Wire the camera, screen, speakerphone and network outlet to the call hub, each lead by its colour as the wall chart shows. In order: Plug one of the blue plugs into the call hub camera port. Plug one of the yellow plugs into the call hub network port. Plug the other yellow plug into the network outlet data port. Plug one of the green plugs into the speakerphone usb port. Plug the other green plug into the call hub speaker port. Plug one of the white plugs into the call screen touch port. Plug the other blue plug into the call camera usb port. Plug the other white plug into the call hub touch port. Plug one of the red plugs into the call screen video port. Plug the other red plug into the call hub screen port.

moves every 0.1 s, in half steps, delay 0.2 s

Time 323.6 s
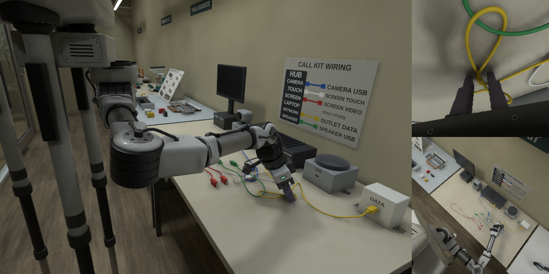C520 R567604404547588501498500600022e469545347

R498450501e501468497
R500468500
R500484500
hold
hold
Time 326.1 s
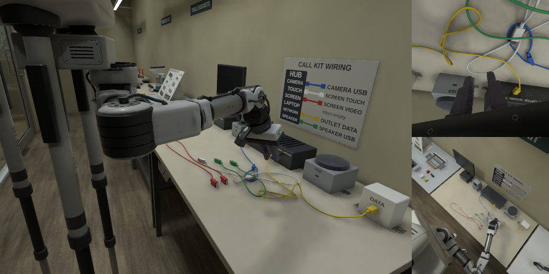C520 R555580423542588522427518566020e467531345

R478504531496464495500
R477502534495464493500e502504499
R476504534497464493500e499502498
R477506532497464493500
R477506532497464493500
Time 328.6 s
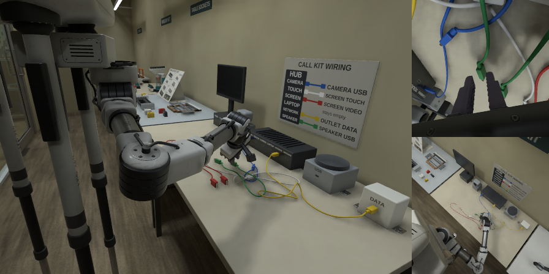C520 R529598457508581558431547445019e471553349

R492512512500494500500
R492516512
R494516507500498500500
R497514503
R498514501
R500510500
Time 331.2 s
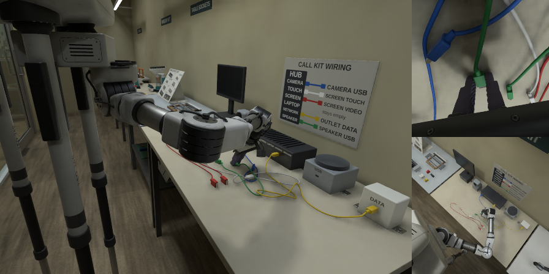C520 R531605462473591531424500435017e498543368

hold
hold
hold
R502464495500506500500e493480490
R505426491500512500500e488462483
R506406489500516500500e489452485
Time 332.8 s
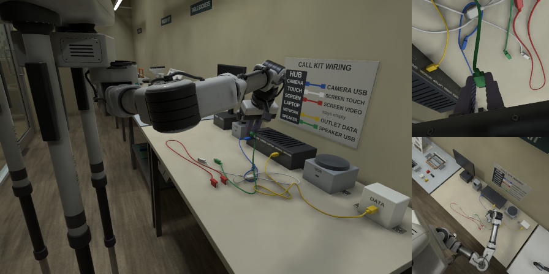C520 R541566444491591540402500478016e485522356

R540498435500540500500e465492480
R540502437500540500500e469492483
R541502439500538500500e475492487
R541502443500538500500e478490490
R541504448500540500500
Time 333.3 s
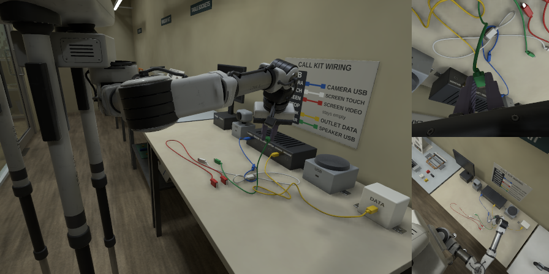C520 R552565427506591541401500515016e476520350

R541504454500540500500
R541504459500540500500
R542506465500540500500e499484503
R542508471500540500500
R541508480499538498500
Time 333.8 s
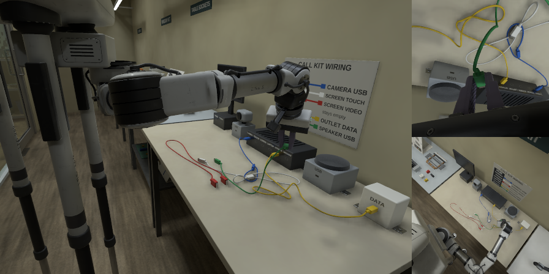C520 R563566414520591536413500550016e472518349

R544512486499538498500
R545518489500540500500
R548526490500540500500e528486519
R552544495500538500500e535496522
R556560498500534500500e541510524
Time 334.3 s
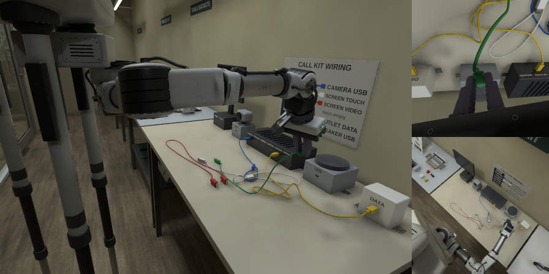C520 R575570409532591526437500578016e475515351

R548566501500526500500e540520522
R538556503499518498500e531522517
R523534503e520514511
R510518502500504500500
hold
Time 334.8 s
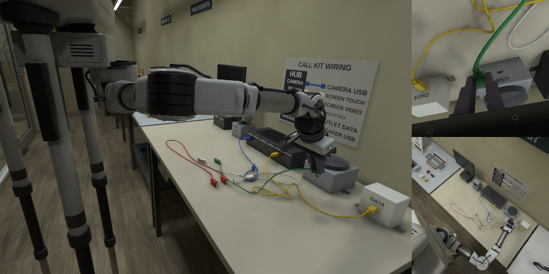C520 R587584409538591518458500591016e485518357

R500502500
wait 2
R495514519
R488530538
R487538545
R489536541
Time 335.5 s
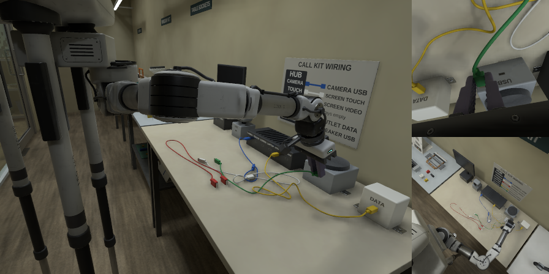C520 R588586410538591517459500591016e487519358

R500530535e520506515
R508526525
R510516513
R505508507
hold
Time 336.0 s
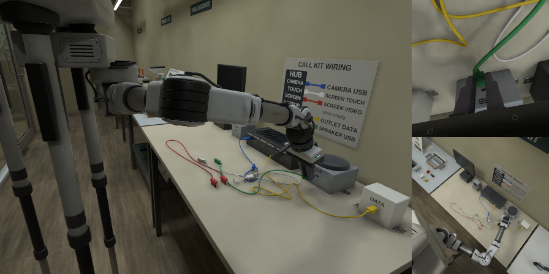C520 R587595420538591517458500591016e491522361

hold
R500500500
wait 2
R509498501
R516498502
R514498503
R511500504
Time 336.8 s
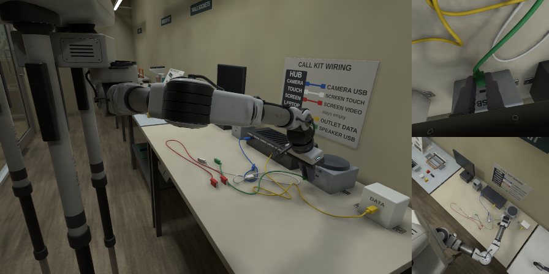C520 R588596421538591517458500591016e492523362

hold
R505502502
R505502502
R505502502
R508502503
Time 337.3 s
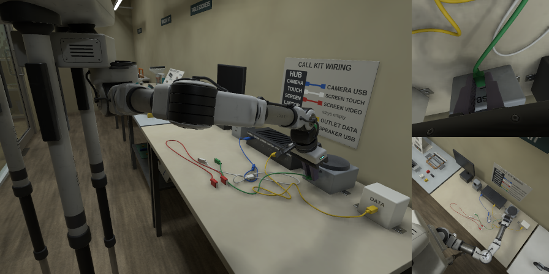C520 R590596422538591517458500591016e494523363

R511502506
R514502507
R518502507501500497500
R519502509
R521502508
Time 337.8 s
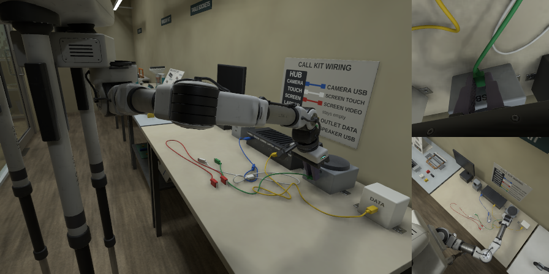C520 R591596422537591517458500591016e495524364

hold
hold
R508502503
R499502498e492496492
R497502499e493494494
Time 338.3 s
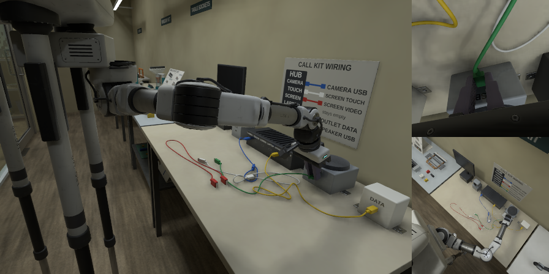C520 R592596423536592517458500591016e496524365

hold
hold
hold
R497502499501500502512
hold
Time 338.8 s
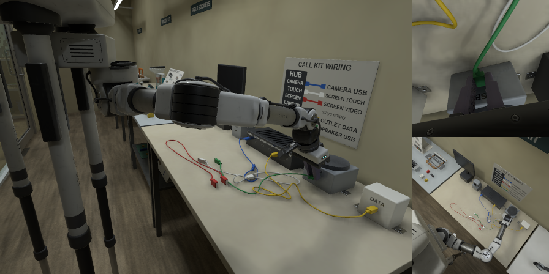C520 R592596423539590518458500591016e495524364

hold
hold
hold
hold
R487468495
R471438488
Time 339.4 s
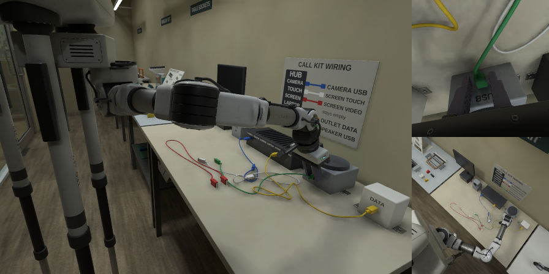C520 R592596422538591518458499591028e495524364

R458428488e461450475
R447440494
R434456502498500501500
R421472508
R412486514e450468476
